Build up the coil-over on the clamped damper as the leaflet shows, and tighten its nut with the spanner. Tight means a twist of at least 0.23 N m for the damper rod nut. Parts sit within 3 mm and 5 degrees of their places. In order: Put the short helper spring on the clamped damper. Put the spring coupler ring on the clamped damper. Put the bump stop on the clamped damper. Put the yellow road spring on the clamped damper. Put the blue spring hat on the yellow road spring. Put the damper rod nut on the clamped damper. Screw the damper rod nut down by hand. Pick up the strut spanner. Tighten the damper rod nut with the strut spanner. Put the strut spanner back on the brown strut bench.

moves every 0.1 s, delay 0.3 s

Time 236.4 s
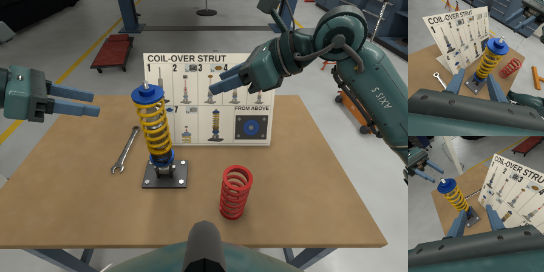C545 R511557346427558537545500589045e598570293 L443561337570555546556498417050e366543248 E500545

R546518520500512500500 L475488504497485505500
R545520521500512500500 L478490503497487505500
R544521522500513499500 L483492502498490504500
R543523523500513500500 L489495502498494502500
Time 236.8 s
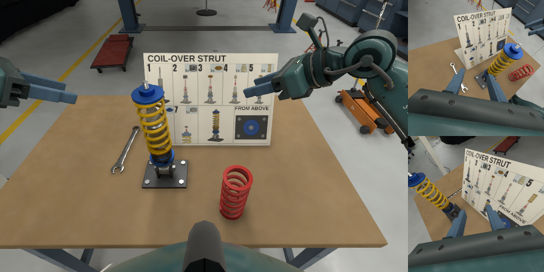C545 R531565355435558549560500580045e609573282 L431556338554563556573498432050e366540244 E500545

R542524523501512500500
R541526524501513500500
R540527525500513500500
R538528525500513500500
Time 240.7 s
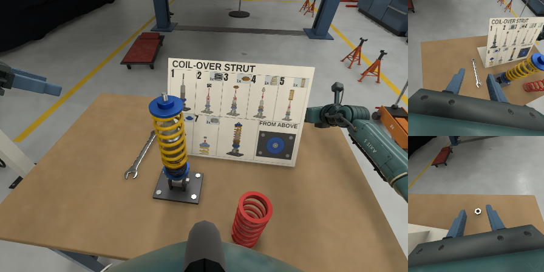C545 R595619400488557581599500515045e602584280 L425553339543567560581500442050e365539244 E500545

R499514513501507500500
R498517515501508501500
R498517513501507501500
R499515509501504500500
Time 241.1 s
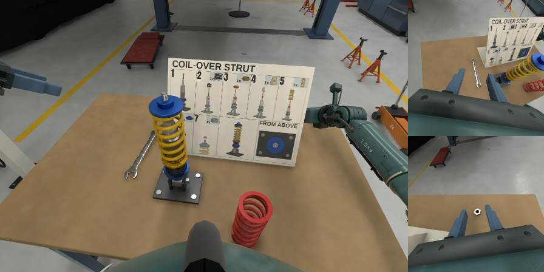C545 R595621402490557582599500512036e601584281 L425553339543567560581500442050e365539244 E500545

R500512505
R500507502
hold
hold
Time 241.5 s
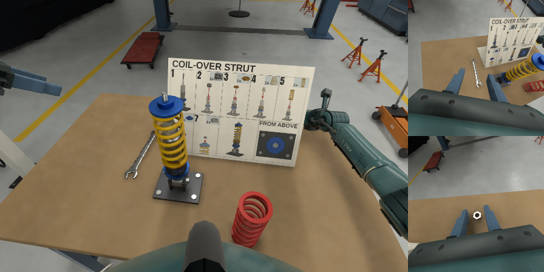C545 R595628407497556583600500504035e593585287 L425553339543567560581500442050e365539244 E500545

R500500500500500500465
hold
hold
hold
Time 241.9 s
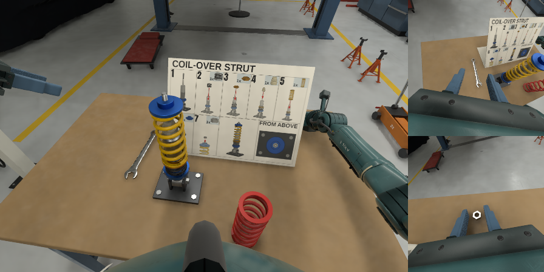C545 R594629407497556583600500504035e591584288 L425553339543567560581500442050e365539244 E500545

hold
hold
hold
hold
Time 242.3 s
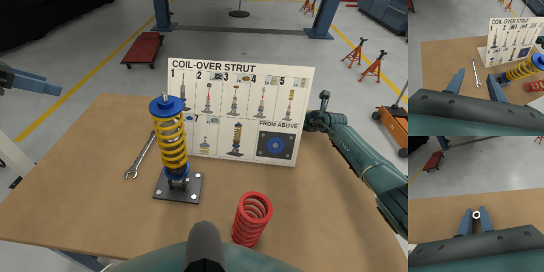C545 R594629407497556583600500504017e591584288 L425553339543567560581500442050e365539244 E500545

R503488493
R506475486500499500500
R507468476500494500500
R505467467500489500500
R503469461499485500500
R500472459499482500500 L500500500500499500486
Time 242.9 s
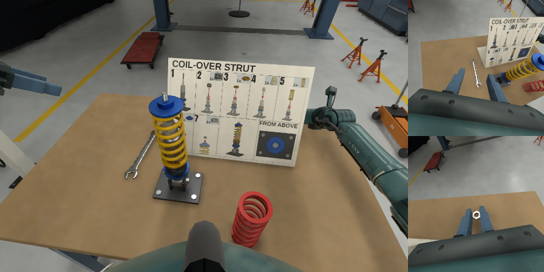C545 R596622403496556583600500505017e596585284 L425553339543567560581500442050e365539244 E500545

R497473458500481500500 L501499500497496500500
R495473457500481501500 L502498499495492499500
R489472458499482501500 L504497499493488499500
R482470459500484500500 L505496499491486499500
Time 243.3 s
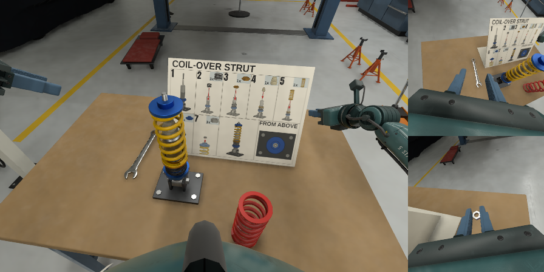C545 R597608386478556580596499528017e613581269 L425553339542568560582499443041e365539244 E500545

R473471463500487500500 L505496499490485499500
R466472468500489501500 L504496499490484499500
R460474474500492501500e506490492 L504496499490484499500
R456476478499495501500 L505496499491484498500
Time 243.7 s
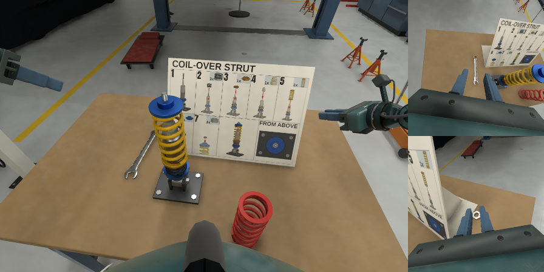C545 R591596368459556572586499550017e625572255 L427551339533574559591492459036e366541250 E500545

R454477480500496501500 L506496498491485498500
R454477482500497501500 L505496498490485499500
R454478483 L505496498490484499500
R454478483500498500500 L505497498490484499500
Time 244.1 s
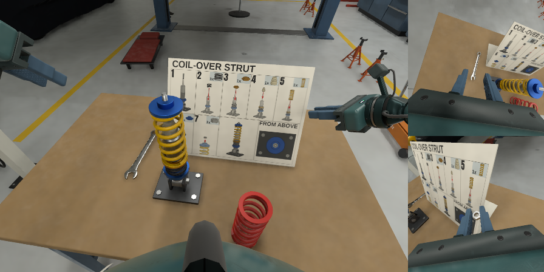C545 R571584356451556567581500559017e628566252 L429549338520583553598485487036e371543265 E500545

R454479482500497500500 L505496498490485499500
R454479482500497501500 L506496498490485498500e510489519
R454479483500496501500 L506496497491485498500
R454478483500495500500 L506495497491485499500
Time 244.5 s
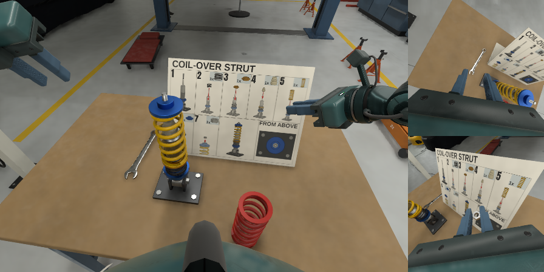C545 R550574348449556566579500561017e625569259 L431548337510590543598483513036e376541276 E500545

R453479483500494500500 L506496497490485499500e507474507
R454479484500493500500 L506496497490485498500e504468501
R453479483500492500500 L505494496490484498500e507474504
R452479483500492500500 L506495497490485498500e509478506
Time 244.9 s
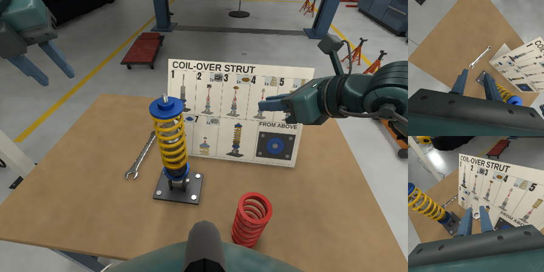C545 R530565341445556562575500566017e615573273 L434546336503595530591485538036e380533281 E500545

R452480484500491501500 L507496497491485499500e509479505
R453479484500489501500 L507495497491485499500e509479504
R454480484500488500500 L507495497491485498500e509481504
R456482485500488500500 L506495497491486498500e509484504
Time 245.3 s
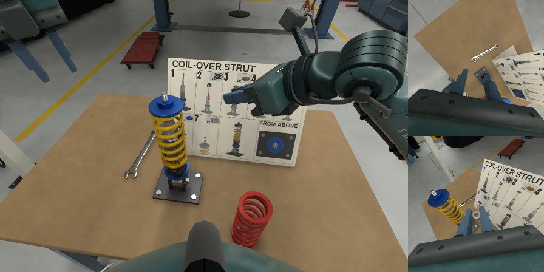C545 R511556335439556556567500574017e604572287 L436544334500598518581490558036e383525283 E500545

R463485487500490500500 L505496497492489499500e508487503
R474489491500493500500 L504497498495492499500e506491502
R487494495500496501500 L502498499498495500500
R496497498 L501500500499499500500
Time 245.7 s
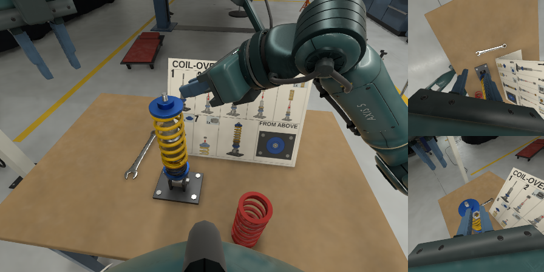C545 R492548328430556545554500584017e588568300 L439542333500600504566498575036e387517285 E500545

hold
L500500500
hold
hold
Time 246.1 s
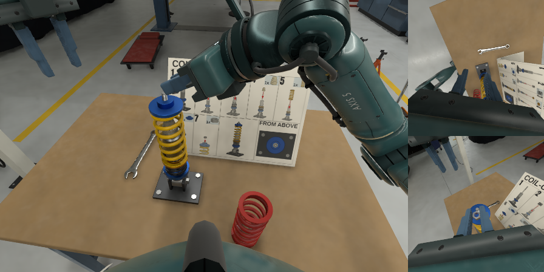C545 R486546326428556541549500587017e582565303 L440541333500600500562500579036e388514285 E500545

hold
R494502504
R489504508
R488505508
R490504506
R494504504
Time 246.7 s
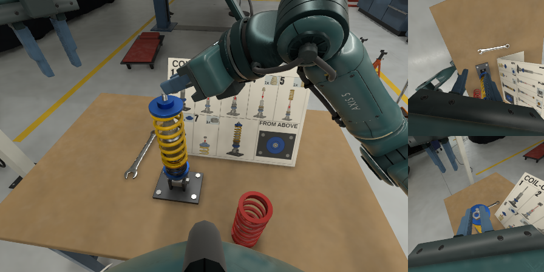C545 R485546327428555541549500587017e581566304 L440541333500600500562500579036e388515285 E500545

R498504502
R499504500
R499504500
R499503500
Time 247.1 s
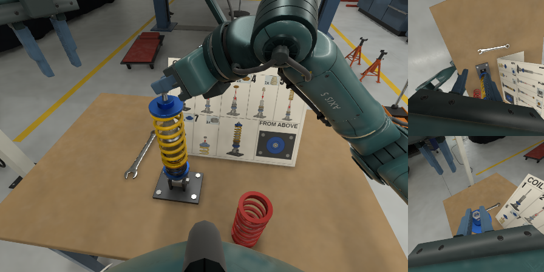C545 R481548330428556541549500587017e579566304 L440541333500600500562500579036e388515285 E500545

R500503501
R500503501
R500503500
hold
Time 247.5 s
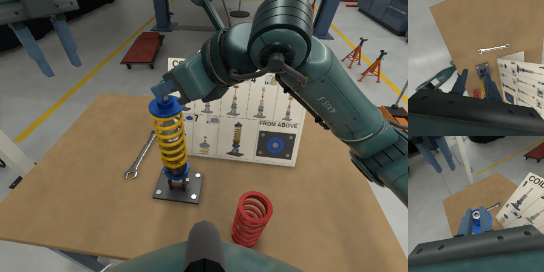C545 R481550330428556541549500587016e579567304 L440541333500600500562500579036e388515285 E500545

hold
hold
R500502500
R500504500
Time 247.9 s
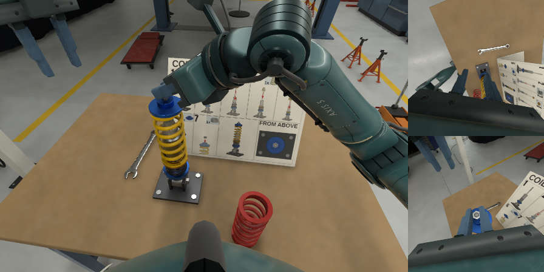C545 R481551330428556541549500587016e579568304 L440541333500600500562500579036e388515285 E500545

R500504500
hold
hold
R500503500499500499520
hold
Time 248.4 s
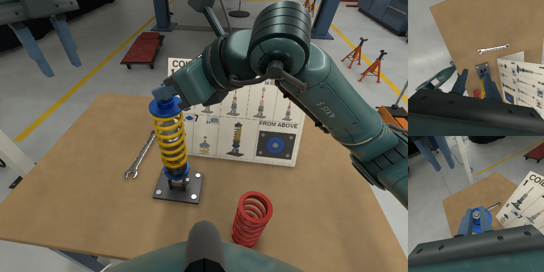C545 R481551330427555541549500587016e579568303 L440541333500600500562500579036e388515285 E500545

hold
hold
R500500500
hold
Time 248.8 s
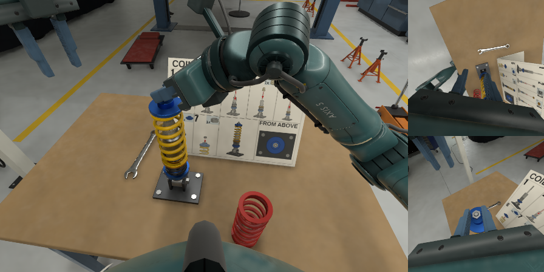C545 R481552330428556541549500587029e579568303 L440541333500600500562500579036e388515285 E500545

R506497497 L507501500500499500500e503495501
R517490491 L519502498500498500500e508487502
R530486489500501500514 L533502497500497500500e515483506
R540488491500502499500 L543503496500496500500e521485512
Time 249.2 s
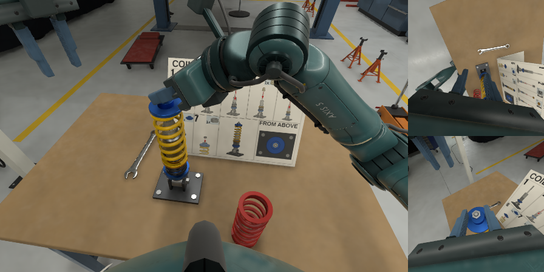C545 R481552330428556541549500587036e579568303 L440541333500600500562500579036e388515285 E500545

R546492499499504499500 L548504495500495500500
R550498508498507498500 L549504495500495500500
R552502514498508498500 L549504495500495499500
R553504516499508498500 L547503496500496499500
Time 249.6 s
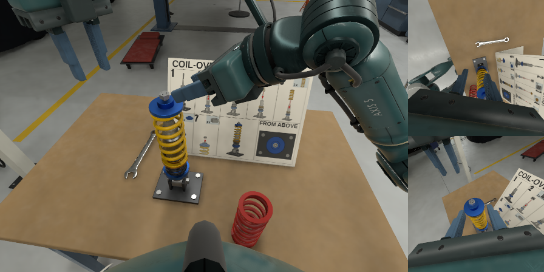C545 R496547326429556543551500586050e588567301 L456542331500600500557500582036e395508288 E500545

R554504517499508498500 L541503496500496500500
R553504517499508498500 L532502497500497500500
R553504516498508498500 L520502498
R553503516498508498500 L508501499500499499500
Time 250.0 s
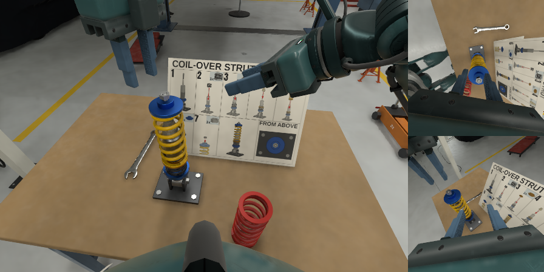C545 R519547331436559549561500579050e605566290 L477544329500600500552500586036e408505296 E500545

R552503516499508498500 L501500500
R552504516499508498500
R546503514499508498500
R535502511499506498500
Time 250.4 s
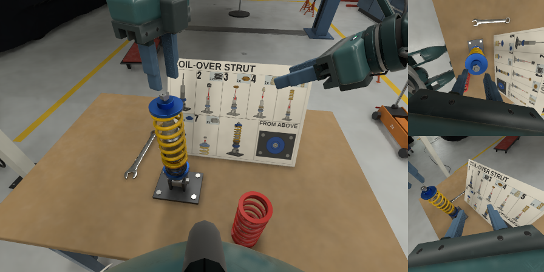C545 R542549338444562555570501571050e618564276 L484545328500600500549500587036e416503299 E500545

R522502507499504499500
R510501503
hold
R499500500500500499500
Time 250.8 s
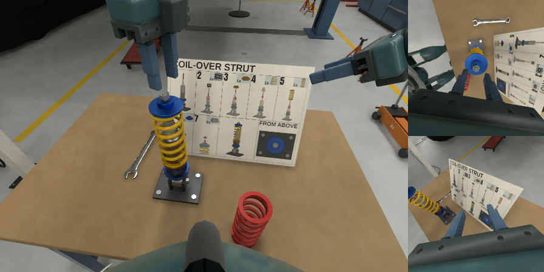C545 R561550344451564559577500564050e625561265 L484545328500600500549500587036e415503299 E500545

hold
hold
L498508501
L496516501
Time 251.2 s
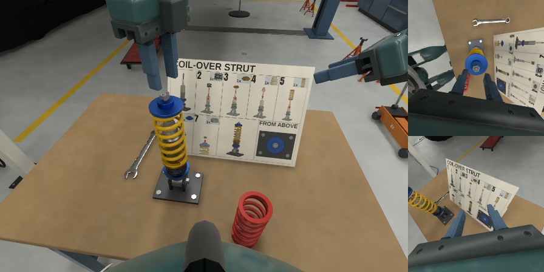C545 R562550344452564559577500563050e625561265 L484545328500600500549500587036e415503299 E500545

R500500500 L497517501
L499514500
L500508500
hold
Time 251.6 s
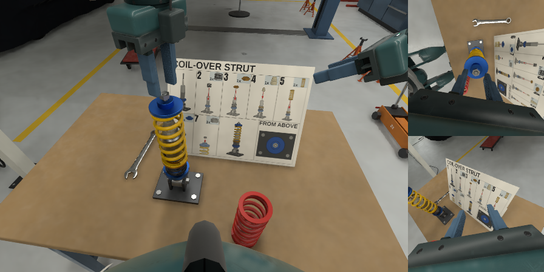C545 R562550344452564559577500563050e625561265 L483550328500600500549500587036e414506299 E500545

hold
L499500500500500500464
hold
L500500500
hold
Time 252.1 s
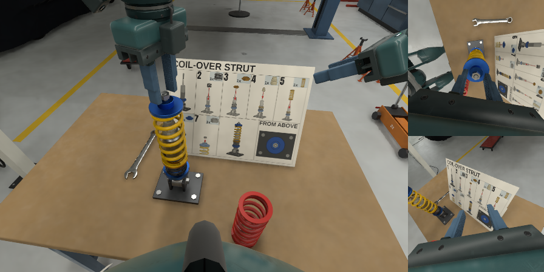C545 R562550344452564559577500563050e625561265 L483552328500600500549500587036e413507300 E500545

hold
hold
hold
hold
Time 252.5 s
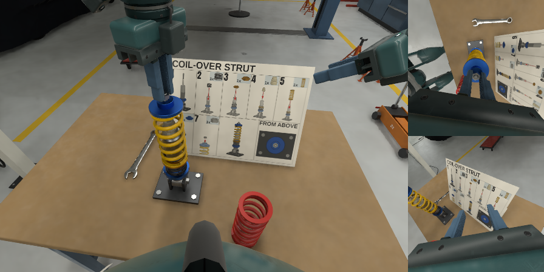C545 R562550344452564559577500563050e625561265 L482552328500600500549500587016e413507300 E500545

L500501500
L500501500500504500500
L500501500500522500500
L500501500500541500500
L500501499500550500500
L500501499500551500500e499507503
